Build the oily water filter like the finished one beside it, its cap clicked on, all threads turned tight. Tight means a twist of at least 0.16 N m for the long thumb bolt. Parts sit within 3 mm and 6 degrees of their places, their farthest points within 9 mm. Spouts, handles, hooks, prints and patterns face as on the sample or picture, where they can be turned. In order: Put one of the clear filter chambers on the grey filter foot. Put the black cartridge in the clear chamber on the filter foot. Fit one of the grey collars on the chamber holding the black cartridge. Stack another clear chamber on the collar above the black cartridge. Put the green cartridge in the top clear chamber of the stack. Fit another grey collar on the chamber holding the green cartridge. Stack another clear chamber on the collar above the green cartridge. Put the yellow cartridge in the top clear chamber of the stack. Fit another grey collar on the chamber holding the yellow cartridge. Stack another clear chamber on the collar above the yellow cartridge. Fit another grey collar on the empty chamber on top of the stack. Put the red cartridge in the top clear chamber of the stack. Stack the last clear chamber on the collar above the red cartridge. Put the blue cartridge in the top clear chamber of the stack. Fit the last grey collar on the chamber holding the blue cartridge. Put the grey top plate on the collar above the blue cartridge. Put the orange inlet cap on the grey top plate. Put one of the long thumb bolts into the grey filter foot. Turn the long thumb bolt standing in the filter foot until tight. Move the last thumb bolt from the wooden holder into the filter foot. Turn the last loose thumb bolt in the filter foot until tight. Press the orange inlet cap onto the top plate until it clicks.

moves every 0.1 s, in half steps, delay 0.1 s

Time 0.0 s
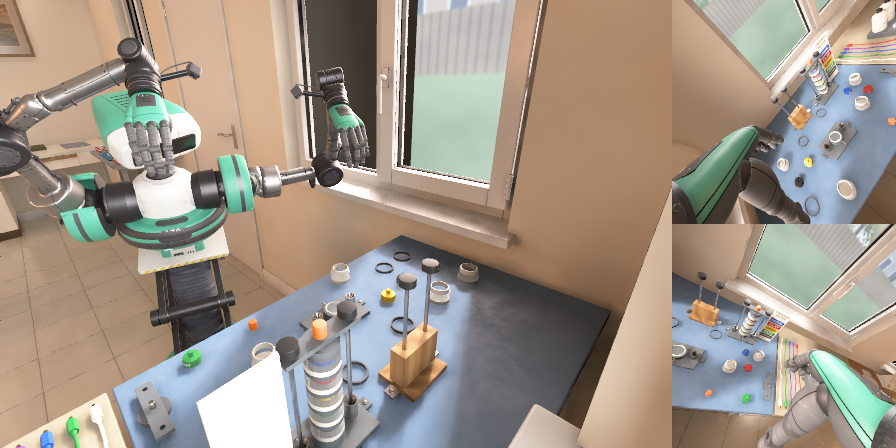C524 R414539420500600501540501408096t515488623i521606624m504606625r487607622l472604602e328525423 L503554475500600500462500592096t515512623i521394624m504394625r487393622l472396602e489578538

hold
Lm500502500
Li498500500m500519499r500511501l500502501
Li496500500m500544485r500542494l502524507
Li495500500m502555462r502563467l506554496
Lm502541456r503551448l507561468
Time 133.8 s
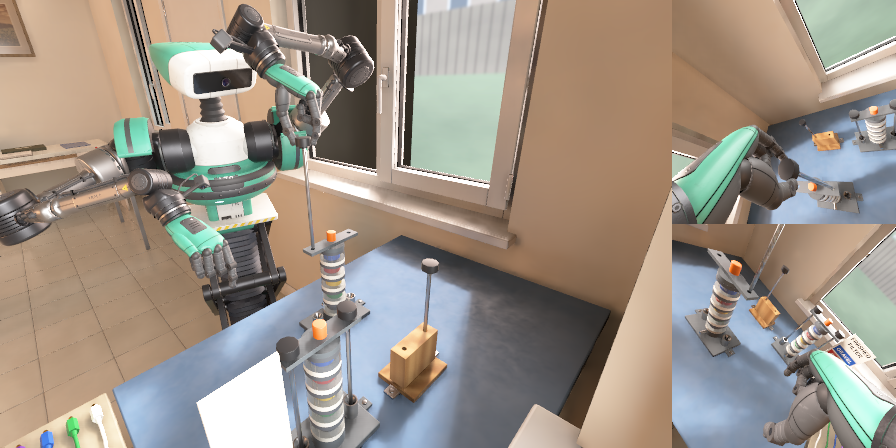C524 R436594396500600499589500455049t515503624i515590625m506544575r490540566l478539559e331562411 L484528417504600500406503533014t516472624i516432625m506455563r490457556l478458551e510496491

L500508503
L501504501
hold
hold
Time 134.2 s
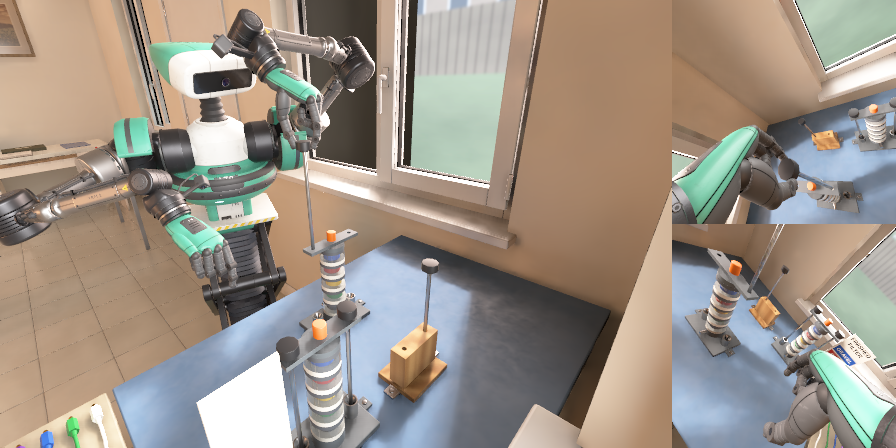C524 R436594396500600499589500455049t515503624i515590625m506544575r490540566l478539559e331562411 L484530417503600500406503533014t516472624i516432625m506455563r490457556l478458551e511496491

hold
L499514501
L499532501
L499564501
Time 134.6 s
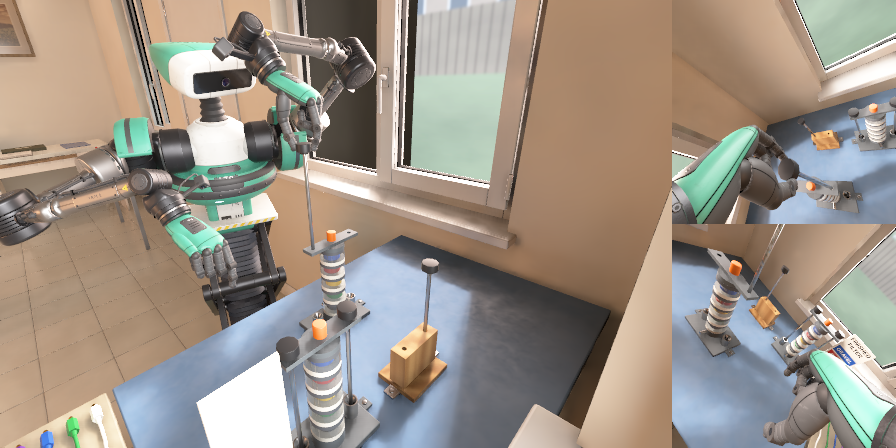C524 R436594396500600499589500455049t515503624i515590625m506544575r490540566l478539559e331562411 L484532417503600500406503533014t516472624i516432625m506455563r490457556l478458551e511497491

L499588501e516520494
L499606501e516524491
L500608503e518528487
L500608503e515532481
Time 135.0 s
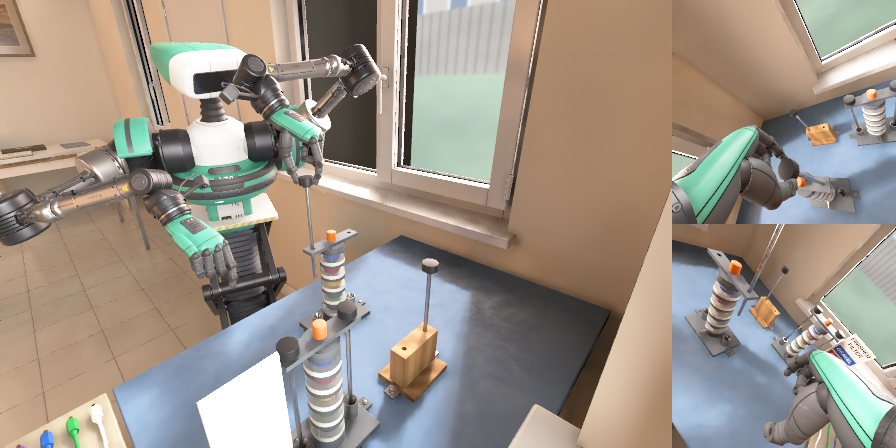C524 R436594396500600499589500455049t515503624i515590625m506544575r490540566l478539559e331562411 L484551417504600500406504533014t516472624i516432625m506455563r490457556l478458551e514501490

L497602503e511528479
L497586503e507524481
L499564501
L499554501
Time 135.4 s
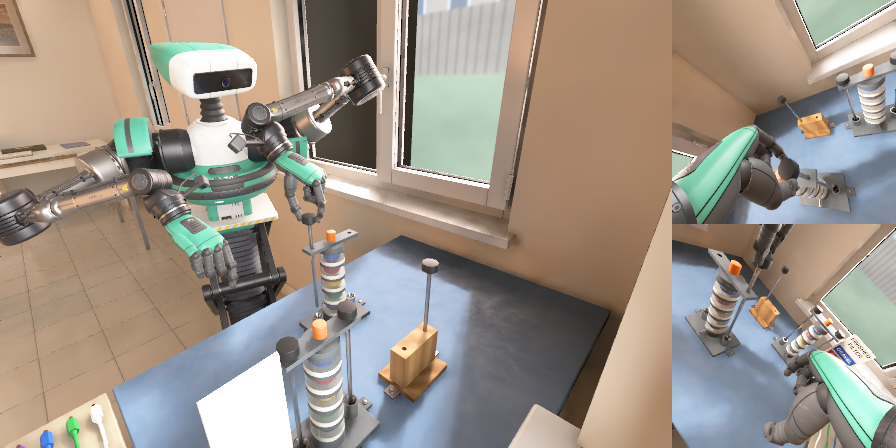C524 R436594396500600499589500455049t515503624i515590625m506544575r490540566l478539559e330562411 L484570417504600500406504533014t516472624i516432625m506455563r490457556l478458551e517507485

L499550501t501480494i502522493
L499542501501500501500
L499530501
L499522501
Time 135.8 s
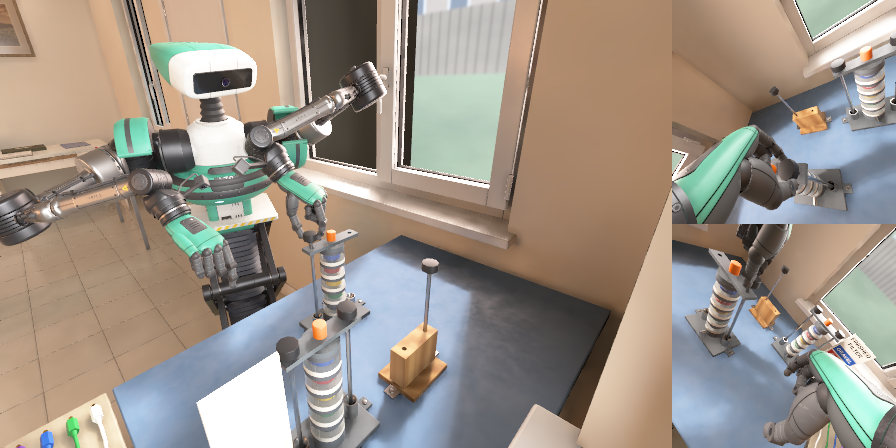C524 R436594396500600499589500455049t515503624i515590625m506544575r490540566l478539559e330562411 L484580417504600500406503533014t516472624i515432625m506455563r490457556l478458551e517511482

L500516503
L501510501
hold
hold
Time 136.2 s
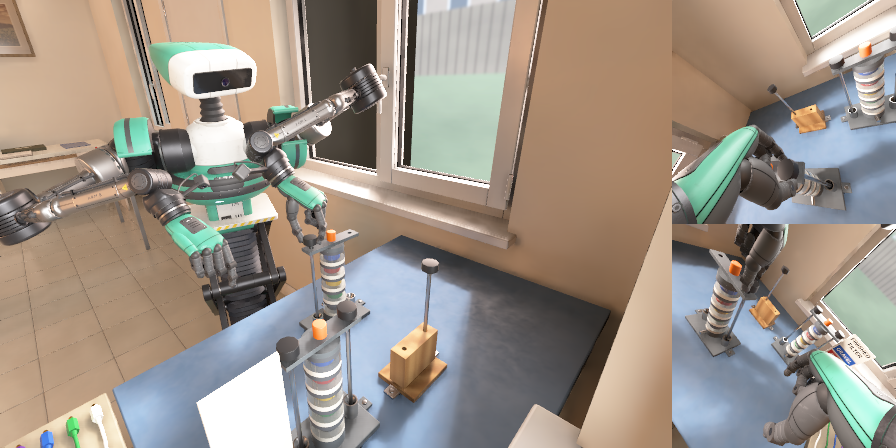C524 R436594396500600499589500455049t515503624i515590625m506544575r490540566l478539559e331562411 L483582417504600500406503533014t516472624i515432625m506455563r490457556l478458551e518512482

hold
hold
hold
L501508501501528501500e513500521
L501508501501560501500e533506548
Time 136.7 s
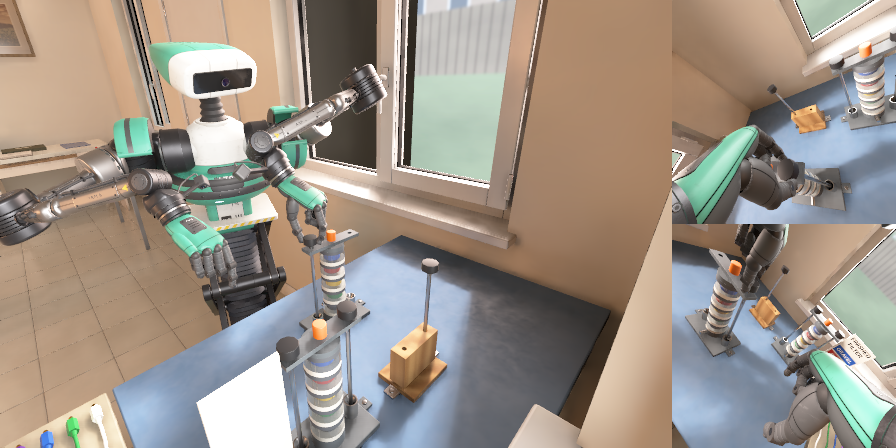C524 R436594396500600499589500455049t515503624i515590625m506544575r490540566l478539559e331562411 L483582417503600500406503533014t516472624i515432625m506455563r490457556l478458551e518512482

L500508503503592503500e553522576
L501506501503610503500e563542594
L503506503501618501500
L503506503500616503500e549556596
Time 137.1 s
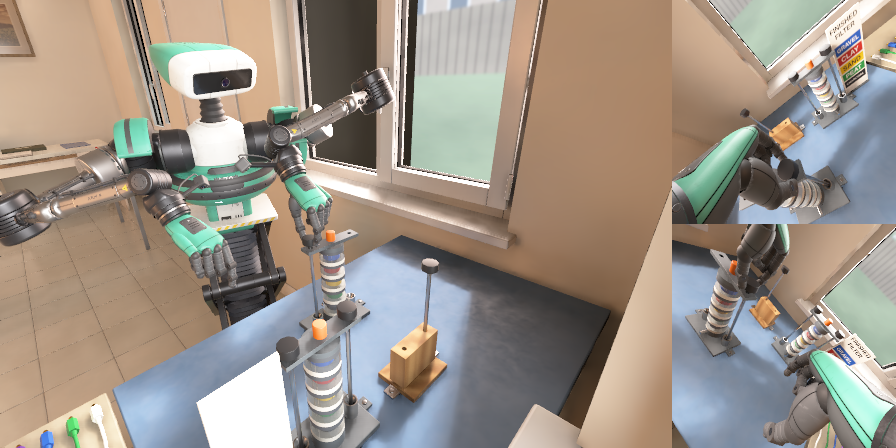C524 R436594396500600499589500455049t515503624i515590625m506544575r490540566l478539559e331562411 L483582417502600500430501572014t516472624i515432625m506455563r490457556l478458551e527516495

L501506501500608503500
L504504499497600503500
L504504499499594501500
L506504497499592501500
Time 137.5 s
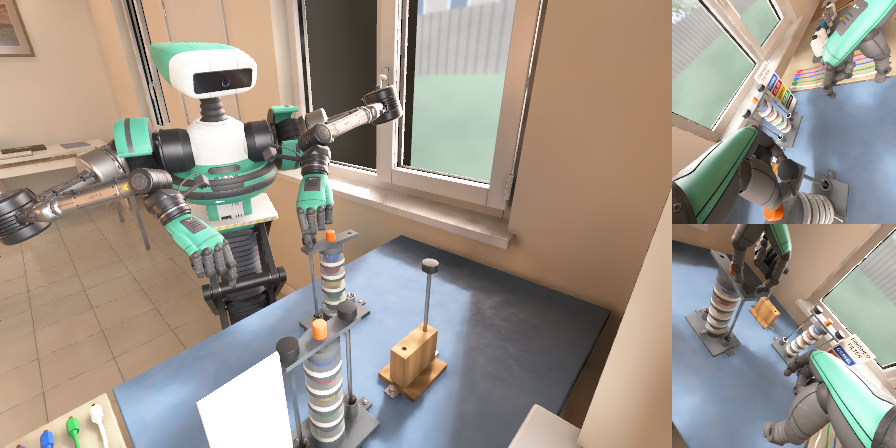C524 R436594397500600499589500455049t515503624i515590625m506544575r490540566l478539559e330562411 L484583417502600500511499599014t516473624i515432625m506455563r490457556l478458551e534526511

L504504496500590503500e511548488
Re500502500 L504506496500596503500t500479494i504521493e508566464
L504506499501606501500
L501506499500614500500
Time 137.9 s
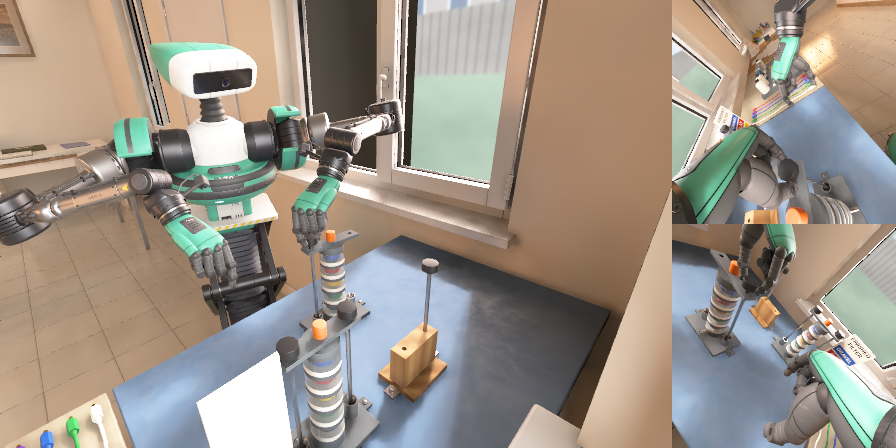C524 R436594396500600499589500455049t515503624i515590625m506544575r490540566l478539559e330562411 L484583416501600500569499572014t515473624i515432625m506455563r490457556l478458551e536535508

L499508499499620501500
L499508499500622503500
L499508499501622501500
L497508500500622500500e447498397
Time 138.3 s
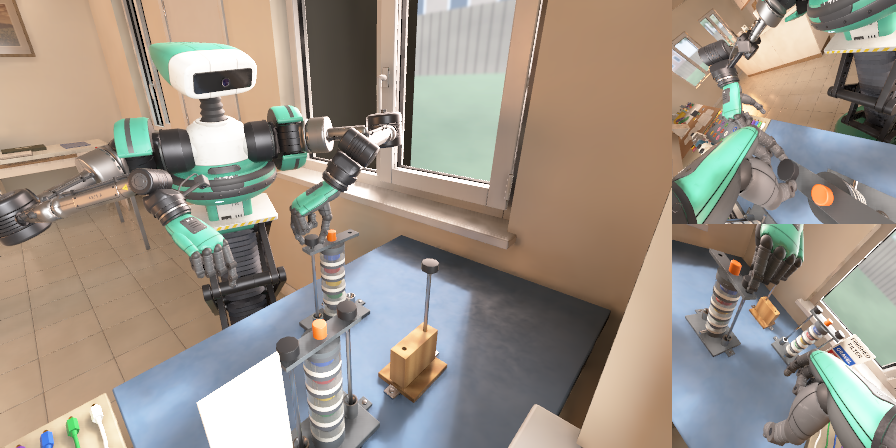C524 R436594396500600499589500455049t515503624i515590625m506544575r490540566l478539559e331562411 L484582416500600499600500497014t514473624i516433625m506455563r490457556l478458551e532540491

L497510500500624500500e441486408
L499510501500624500500t504479494e441488419
L499510501500624500500e441476432
L499510501501612499500e443446449
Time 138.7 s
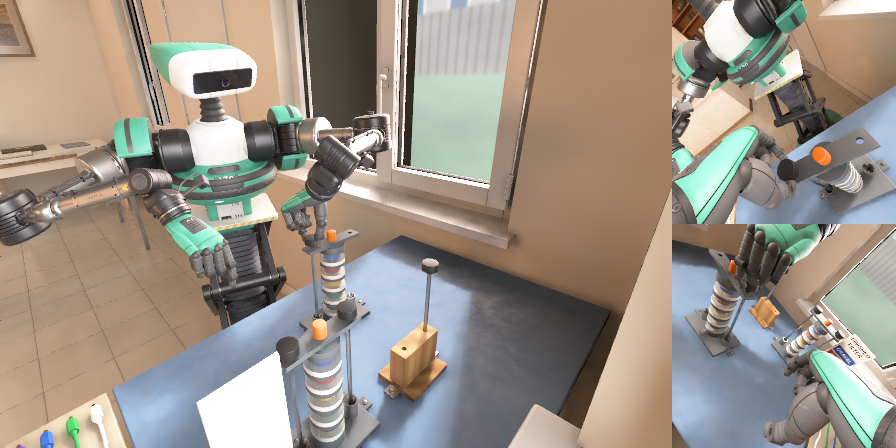C524 R436593396500600499589500455049t515503624i515590625m506544575r490540566l478539559e331562411 L483582416500600499563499422014t513473624i516433625m506455563r490457556l478458551e521538473

L500508500501594499500e452436468
L500510500501564499500t502489498i501510498e468452486
L501510501503532500500t499500500i500500501e483482491
Lt500501500i500499500e493494495
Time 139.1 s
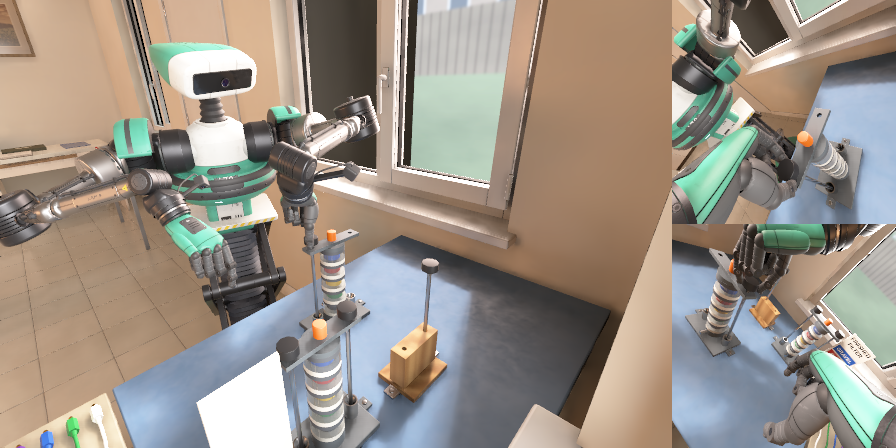C524 R436594396500600499589500455049t515503624i515590625m506544575r490540566l478539559e331563411 L483582416500600499503499400014t514473624i516433625m506455563r490457556l478458551e512528466

L503508500500500500500t499501500i500499500
L501500499500484500500t500502500i500499500
L500498500500458500500t500502500i500498500
L501498501500428500500t501506500i500495500m500501504r500502503l500501503e524504521
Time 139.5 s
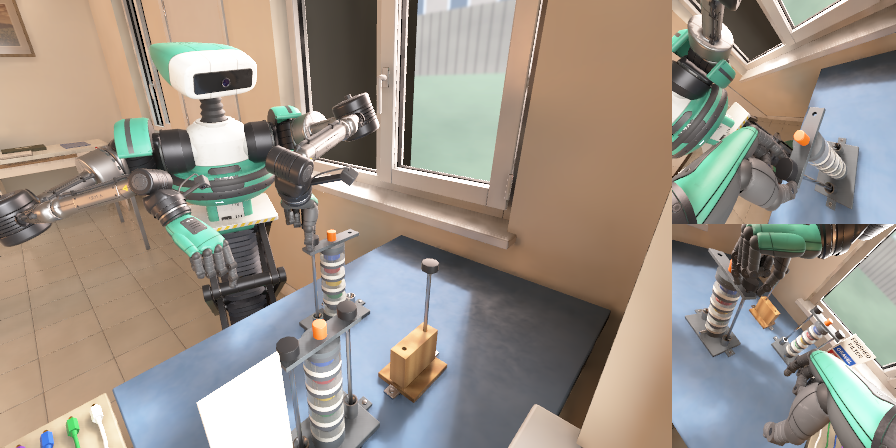C524 R436594396500600499589500455049t515503624i515590625m506544575r490540566l478539559e331562411 L483583416500600500503500400018t514475625i516430625m506455563r490457556l478458551e512527466

L501498501500402500500m500500506r500501503
L503498500501388501500i499498500m500500506r500502506l501502506e548502551
L503498500501384501500m500500506r500500504l501501503
L501496501500384500500t501500500m500501505r500501502e555496582
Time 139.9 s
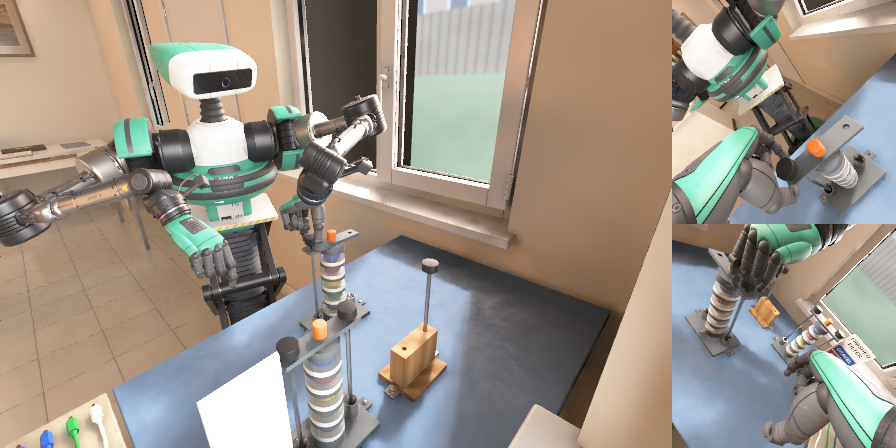C524 R436594396500600499589500455049t515503624i515590625m506544575r490540566l478539559e331562411 L483583416501600500561500421025t514481625i516426625m506455568r490458560l478460554e518528472

L500496503500384500500m500500502r500500502l500500502
L500494500500384503500m500500502r500500502e546488596
L500494500499384501500r500500502
L499496501499386501500r500500502l500500502e533496599
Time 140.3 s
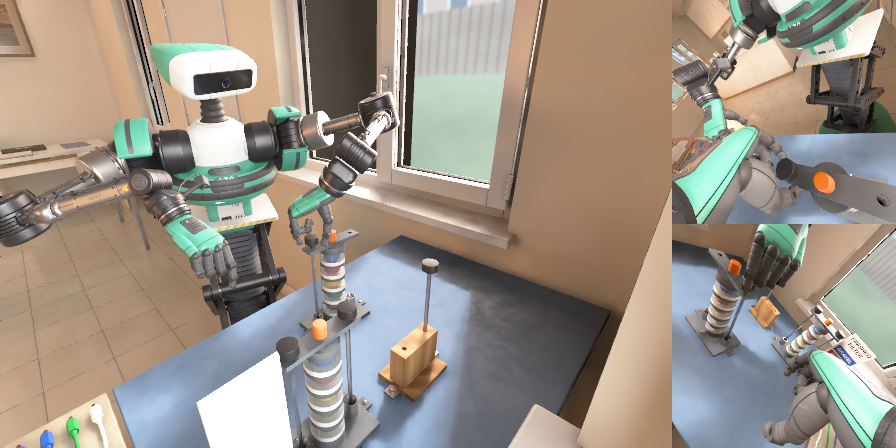C524 R436594396500600500589500455049t515503624i515590625m506544575r490540566l478539559e331563411 L484583416501600501600499491025t515481624i515426625m506456572r490459563l478460557e529527490

L497498503499388501500
L497494500499394501500
L497494500499404501500r500501501
L496496501499412501500
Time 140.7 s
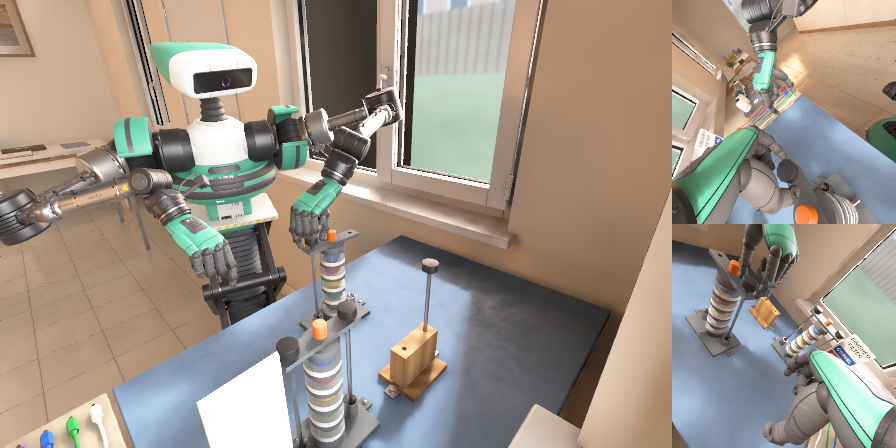C524 R436594396500600499589500455049t515503624i515590625m506544575r490540566l478539559e331562412 L484583416501600501576499565025t515481624i515426625m506456574r490459565l478460559e534525507

L496498501501418501500
L496498501501420501500e494484503
L499500501503420500500e499504487
L500500500503410500500e498510464
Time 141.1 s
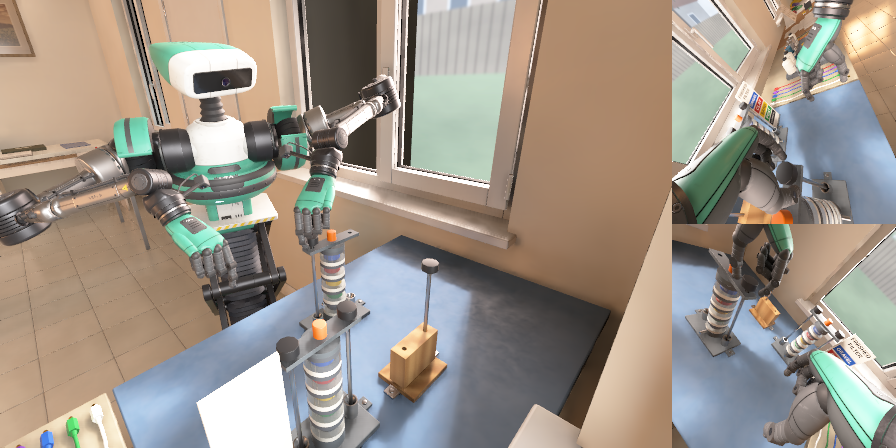C524 R436594396500600499589500455049t515503624i515590625m506544575r490540566l478539559e331562412 L484583416500600500532500595025t515481624i515426625m506456574r490460566l478460559e532520512

L501500499503398500500
L500498497501388499500
L499500499501384499500e447444405
L499500499503384497500
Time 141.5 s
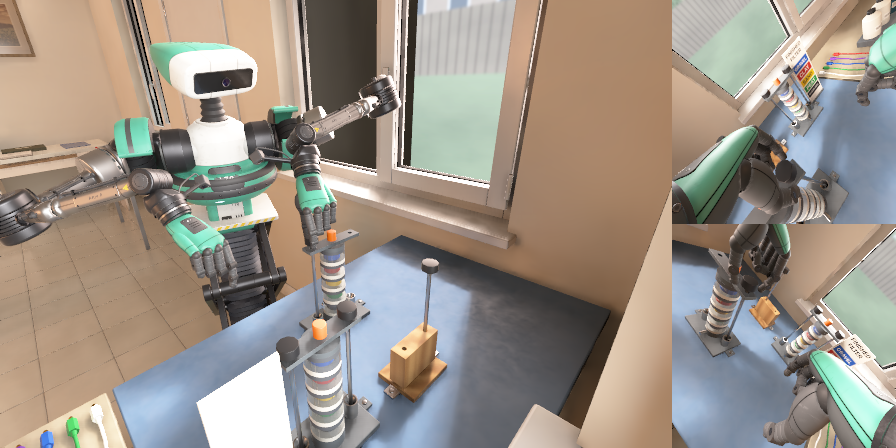C524 R436594396500600499589500455049t515503624i515590625m506544575r490540566l478539559e331562411 L484583416499600500457499590025t515481624i515426625m506456574r490460566l478460559e530517502

L501500499504384499500
L501500499504382499500e431478406
L500500500504382499500e426478418
L500500500504382499500
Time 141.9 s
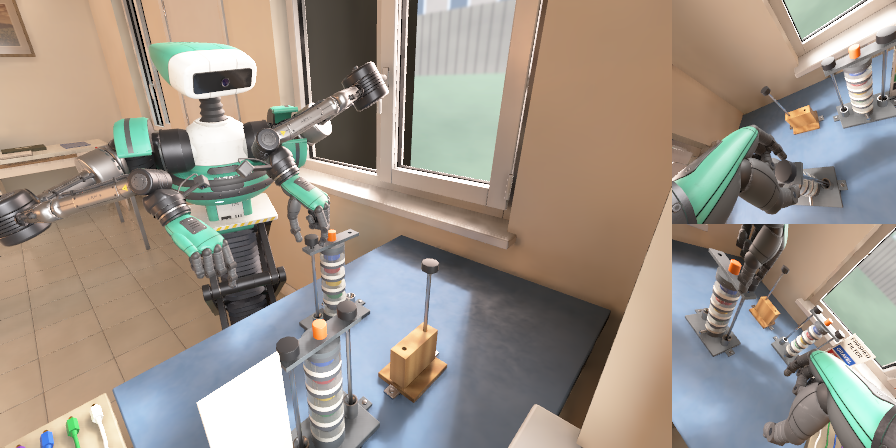C524 R436594396500600499589500455049t515503624i515590625m506544575r490540566l478539559e331562411 L484582416499600499404500529025t515481624i515426625m506456574r490460566l478460559e517510483

L499500501503382500500e449508441
L499500501503396500500e454500455
L501500501503416500500e462494470
L501498501503446500500
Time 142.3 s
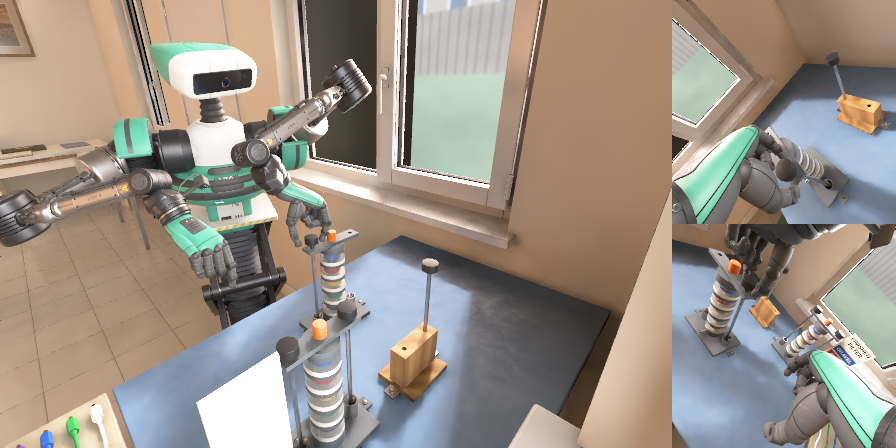C524 R436594396500600499589500455049t515503624i515590625m506544575r490540566l478539559e331562411 L484582416500600500412500452025t515481624i515426625m506456574r490460566l478460559e506509471

hold
L500500500500496500500
hold
hold
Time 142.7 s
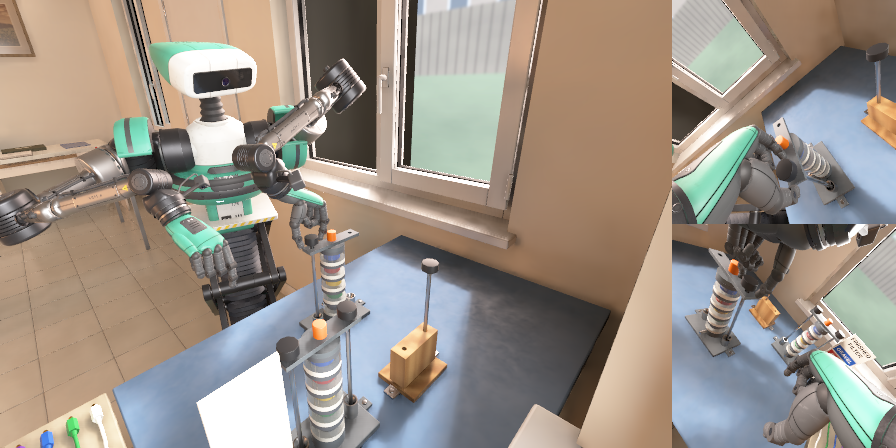C524 R436594396500600499589500455049t515503624i515590625m506544575r490540566l478539559e331562412 L484582416500600500427500432025t515481624i515426625m506456574r490460566l478460559e503509468

L500498503t500498500i500502500
L501498504500502500500t500493500i500507500
Lt500488500i501512500
L501500501500506500500t500495499i501506499l501500500
L500500500500530500500t501488497i502512497m500500498r500500498l501500498
